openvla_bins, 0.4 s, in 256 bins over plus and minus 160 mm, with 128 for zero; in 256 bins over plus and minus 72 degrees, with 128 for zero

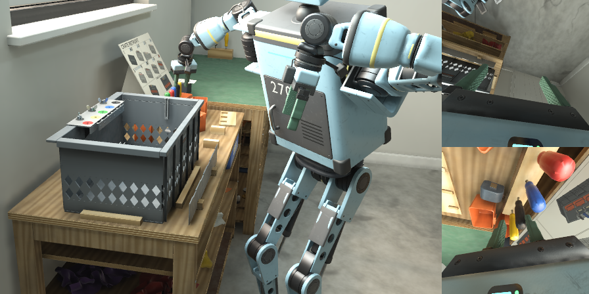R -187 -292 2200, -19 76 62, -89 13 -43, 40. L 163 -71 1106, -26 90 35, -3 35 -93, 110. Base. Camera 703, 5 -93 -36

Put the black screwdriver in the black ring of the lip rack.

123 134 132 128 128 128 93 128 128 128 128 128 128 255 128 128 128
